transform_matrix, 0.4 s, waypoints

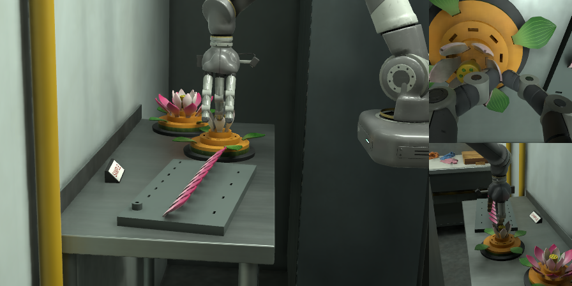R 523 -158 127, 0 5 -100, 4 100 5, 0, tips 0 -13 176, 30 108 169, 0 11 178, -30 109 169. Base. Camera 497 1747 527, 2 -97 -25, -100 -3 2
matrix: -0.999 0.044 -0.004 0.523 0.043 0.998 0.046 -0.158 0.006 0.046 -0.999 0.127; gripper: 0.000; thumb: 0.000 -0.013 0.176; index: 0.030 0.108 0.169; middle: 0.000 0.011 0.178; ring: -0.030 0.109 0.169
base: 0.000 0.000 0.000

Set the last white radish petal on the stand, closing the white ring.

matrix: -0.999 0.045 -0.005 0.524 0.045 0.998 0.046 -0.154 0.007 0.046 -0.999 0.127; gripper: 0.007; thumb: 0.000 -0.018 0.175; index: 0.030 0.109 0.169; middle: 0.000 0.014 0.178
base: 0.000 0.000 -0.001
